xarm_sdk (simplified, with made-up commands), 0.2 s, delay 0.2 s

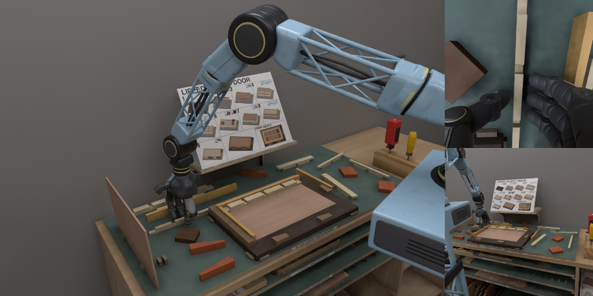R 835 142 890, 6 0 -100, 96 -27 6, 24, tips 0 -25 175, 30 23 178, 0 22 178, -30 23 178. Base. Camera -25 807 1610, 64 -65 -40, -72 -69 -5
arm.set_servo_cartesian([835.4, 142.2, 889.9, 176.7, -0.6, 74.4])
arm.set_gripper_position(131)
arm.move_thumb(0.0, -24.8, 175.4)
arm.move_index(30.3, 22.7, 178.1)
arm.move_middle(0.0, 22.1, 177.5)
arm.move_ring(-30.3, 22.6, 178.1)
base.move(0.0, 0.0, 0.0)

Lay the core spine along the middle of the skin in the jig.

arm.set_servo_cartesian([835.5, 141.8, 889.6, 176.6, -0.7, 74.4])
arm.set_gripper_position(88)
arm.move_thumb(0.0, -20.8, 176.4)
arm.move_index(30.3, 17.7, 178.1)
arm.move_middle(0.0, 18.1, 178.5)
arm.move_ring(-30.3, 17.6, 178.1)
